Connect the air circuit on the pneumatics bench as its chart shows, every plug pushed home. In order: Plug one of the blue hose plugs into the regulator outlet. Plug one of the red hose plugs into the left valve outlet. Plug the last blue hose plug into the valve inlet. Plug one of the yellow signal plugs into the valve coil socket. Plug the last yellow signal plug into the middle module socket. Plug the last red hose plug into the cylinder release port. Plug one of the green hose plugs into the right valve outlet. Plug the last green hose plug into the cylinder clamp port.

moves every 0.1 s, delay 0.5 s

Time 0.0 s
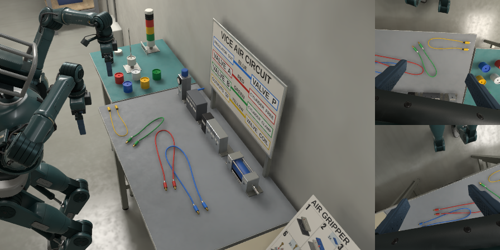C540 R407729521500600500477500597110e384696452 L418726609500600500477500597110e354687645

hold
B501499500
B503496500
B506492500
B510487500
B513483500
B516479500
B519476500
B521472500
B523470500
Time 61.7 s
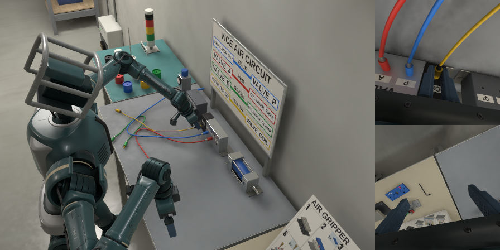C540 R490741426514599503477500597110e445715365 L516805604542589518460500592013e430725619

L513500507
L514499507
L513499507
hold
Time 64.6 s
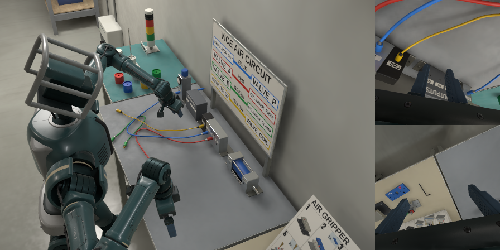C540 R490741426514599503477500597110e445715365 L488791612528589537420500560030e410720626

L445500524499465501500
L446500524499465500500
L447504523500465500500
L449508522500466501500
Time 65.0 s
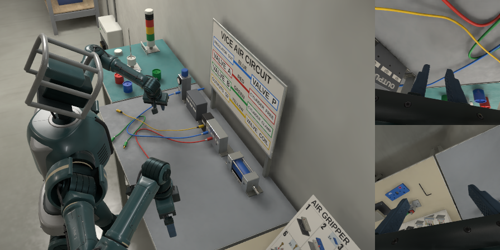C540 R490741426514599503477500597110e445715365 L465790622506589544401501513030e396722627

L455513520499468501500
L462518517500471500500
L471521513500476500500e488504495
L479521509500482500500
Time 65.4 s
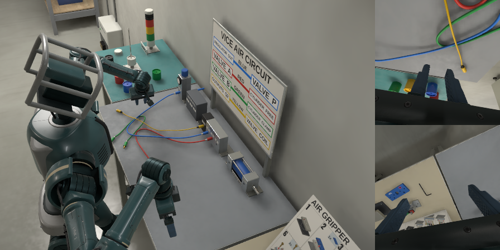C540 R490741426514599503477500597110e445715365 L442790632484590541408501462030e379725626

L488516505500489500500
L494508502
hold
hold
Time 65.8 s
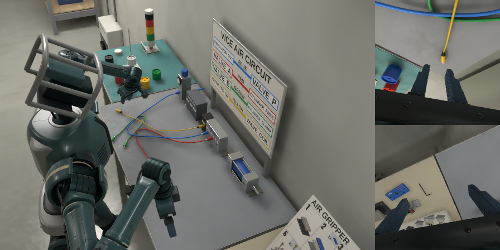C540 R490741426514599503477500597110e445715365 L422795640467590529436501423030e368726623

L497510501501501501500
L494521502502501502500
L494524502501501503500
L496522501501501502500
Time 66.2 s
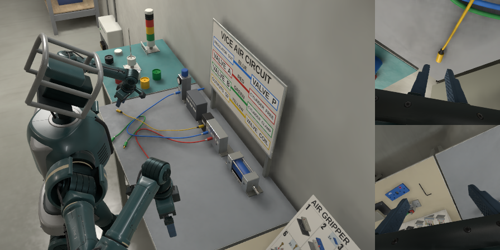C540 R490741426514599503477500597110e445715365 L416802643462590522451500413030e367727622

L499518501
L500513500
L500507500
hold
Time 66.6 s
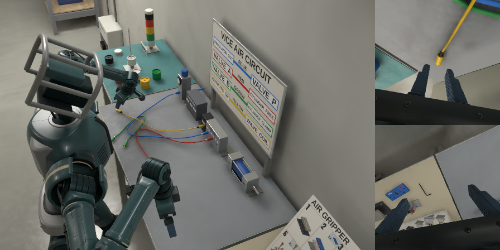C540 R490741426514599503477500597110e445715365 L414806643460589524450501413030e368727623

hold
L500500500500500500470
hold
hold
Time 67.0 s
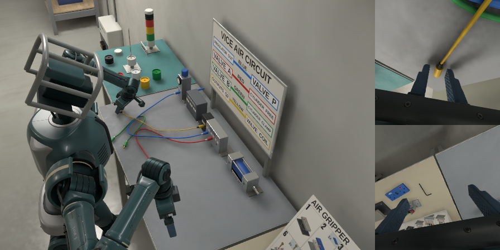C540 R490741426514599503477500597110e445715365 L414814643459588525449501414030e373726624

hold
hold
hold
L500495500
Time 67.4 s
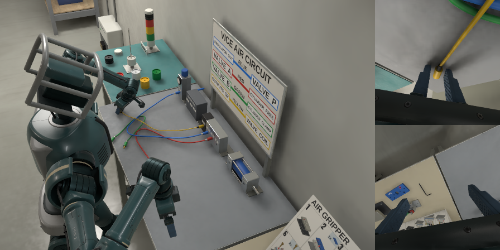C540 R490741426514599503477500597110e445715365 L413814643459588524449500414021e373726624

L500487500
L500478500
L500471500
L499469500
L499471499
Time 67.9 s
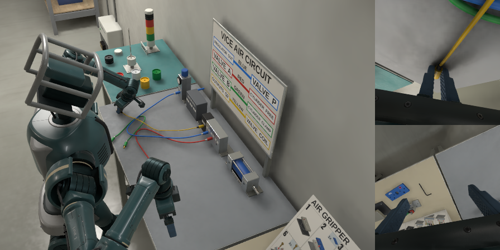C540 R490741426514599503477500597110e445715365 L413814643459588525449501414013e373726624

L500479500
L500490500
hold
hold
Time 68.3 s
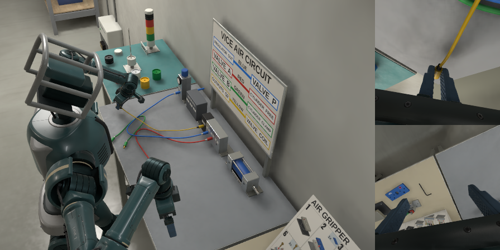C540 R490741426514599503477500597110e445715365 L413806644459588525449501414013e368726623

hold
hold
L509494500500508500500
L518486500499518500500
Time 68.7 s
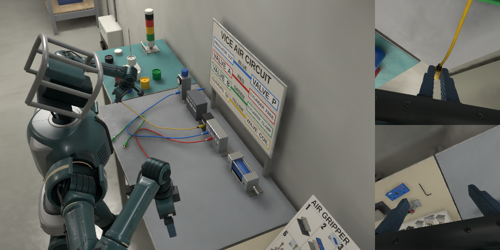C540 R490741426514599503477500597110e445715365 L413797643459588525449501414013e365726621

L525480500500526500500
L529477501500530499500
L533476501500533499500
L536477500500535500500
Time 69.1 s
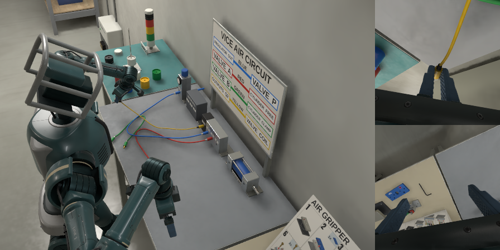C540 R490741426514599503477500597110e445715365 L413797643459588525449501414013e365726621

L538481500500535500500
L539485501499535500500e507502502
L541489501499535499500
L542493501500535499500
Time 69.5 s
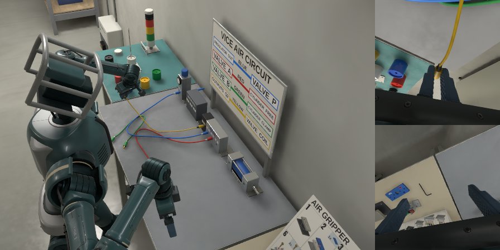C540 R490741426514599503477500597110e445715365 L423789644470588537423501436013e366726622

L543499500500536500500
L545504501500536500500
L548510501500535499500
L549515500500535499500
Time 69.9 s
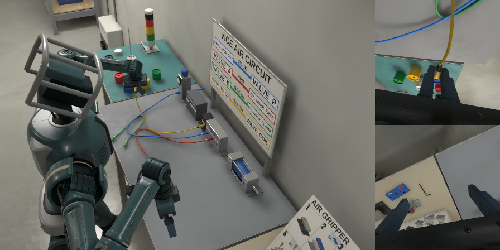C540 R490741426514599503477500597110e445715365 L439781644492589546401500483013e369725623

L550520499500535500500
L550524499500534500500e535496505
Re499498500 L545526498500529500500e536495503
L537526497500523500500
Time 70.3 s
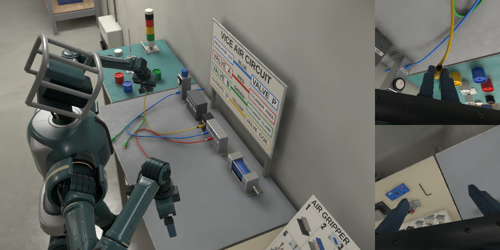C540 R490741426514599503477500597110e445715365 L458780644516589543406500535013e375725625

L528523497500516499500
L519519497500510500500
L509511499500505500500
L503504500
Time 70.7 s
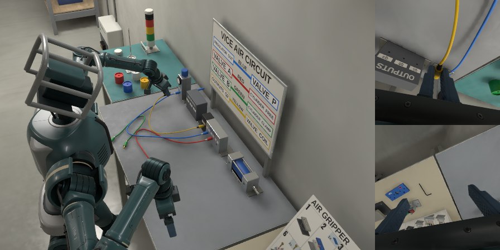C540 R490741426514599503477501597110e445715365 L480788644534589529436500577013e387724627

hold
hold
L503506494
L508511488
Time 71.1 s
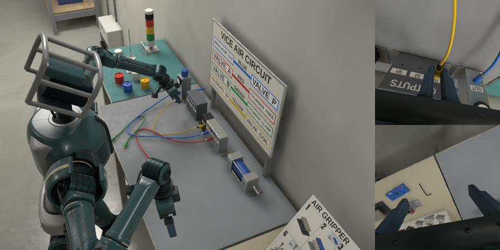C540 R490741426514599503477501597110e445715365 L492798643541590519458500591013e400724627

L511513485
L511513486500501501500
L511510491
L510505497500500500500
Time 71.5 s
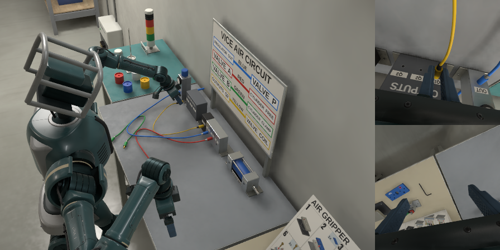C540 R490741426514599503477500597110e445715365 L493799643541589518460500591013e401724627

L506502499
hold
hold
hold
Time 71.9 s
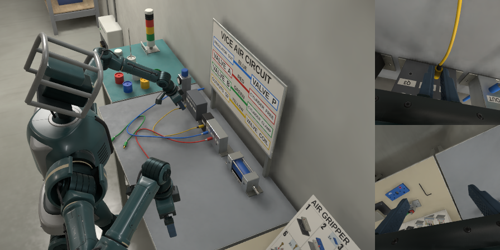C540 R490741426514599503477500597110e445715365 L497804638541590518460500592013e406725627

L502499502
L504499503
L505499502
L505500502e507497499
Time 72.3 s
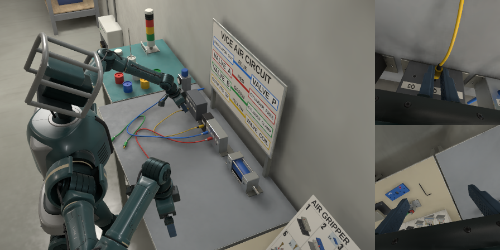C540 R490741426514599503477501597110e445715365 L500806637541590518460500592013e409726626

L506500503
L507500504
L509500504
L511500505
L513500506
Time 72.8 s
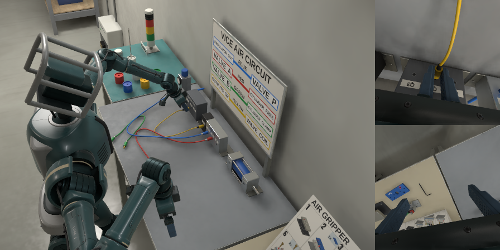C540 R490741426514599503477501597110e445715365 L501805638540590518460500592013e410726626

L514500507
L513500506
hold
L509500505
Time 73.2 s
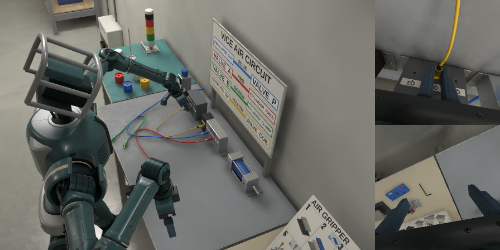C540 R490741426514599503477500597110e445715365 L503805638539590517460500592013e413726625

L505500503
L502500502
L500499500
hold
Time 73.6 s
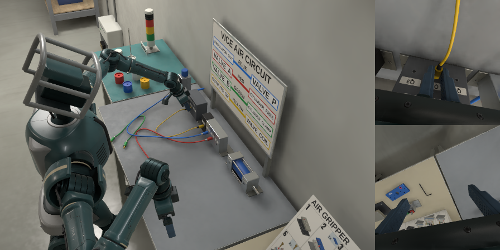C540 R489741425514599503477500597110e445715365 L504805639538591517460500592013e415726625

hold
hold
L500499500500500500511
hold
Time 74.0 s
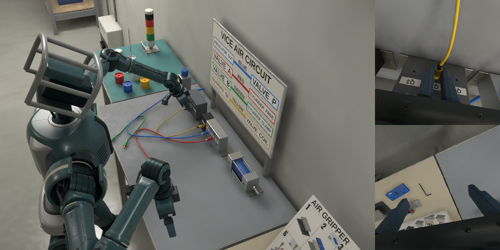C540 R490741426514599503477500597110e445715365 L504806639539590517460500592013e414726625

hold
hold
R503504508500502499486 L496493498500500500506
R507510522500506498500 L489480495
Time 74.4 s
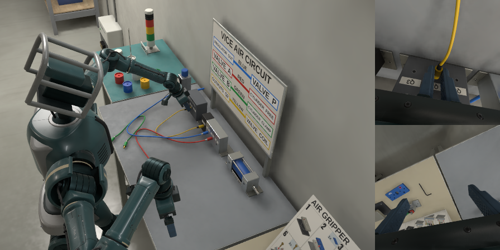C540 R490741426514599503477500597110e445715365 L504806639540590517460500592014e413726625

R511516536500511498477 L481467490500502500500
R513520546501514497500 L475459485500506500500
R512523551501515496481 L470457477500513501500
R508525553501516495500e541461541 L466458469500520501500
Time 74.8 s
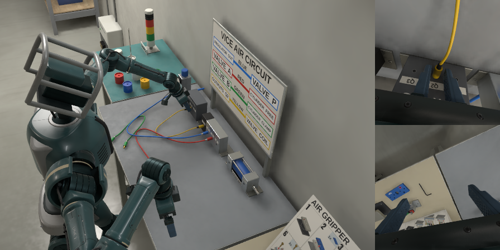C540 R490741426514599503478500598109e445715365 L503805639540590518460500592028e413726625

R502526553500517495481e542463550 L463460464500524501500
R497526553500517496500e542469557 L462460463499525501500
R494526552500517496480e540476564 L463460463499526502500
R492526551500517495500e536483570 L463460462500526502500
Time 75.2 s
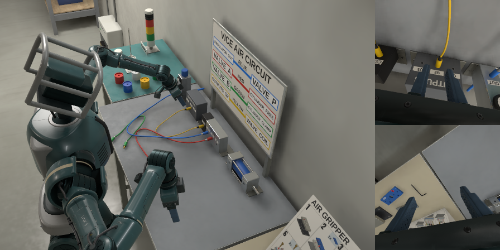C540 R496750445519598499497501600073e459700375 L493788632542590514469499595030e397722627

R491526551500517495485e531490575 L463460462500526501500
R490526551499517495500e525497578 L463460462500526501500
R490526550499517495500e518504578 L464462464500525501500
R489526550499517496500e511511576 L468466468500523501500
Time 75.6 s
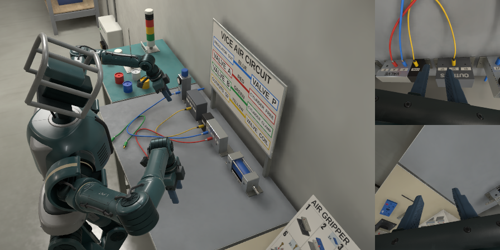C540 R495760465523597494519501598050e473688392 L479772618543590501499500600030e383723627

R488526550499517496500 L473471473500519501500
R488527550498517496500 L478476478499515501500
R488528548498517496500 L485484485499511501500
R488530546498517496500 L494493493
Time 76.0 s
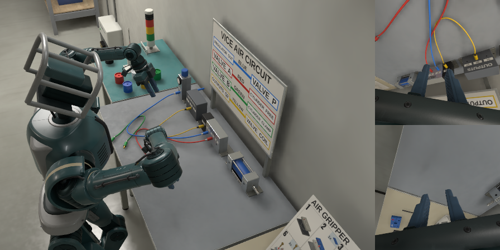C540 R491771487528595486543501590031e486683424 L464755602540591486536499593030e372725624

R489531542498516497500
R490531536498514497500e492544540
R491528527498511498500e496548527
R493524519499508498500e497541516
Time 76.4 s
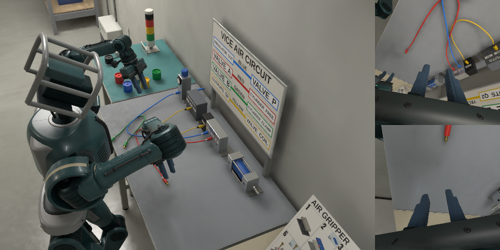C540 R485783509528593476564501577031e488690456 L453744592534591477558499582030e370726623

R496517511499506499500e496526511
R498508505e498512504
hold
hold
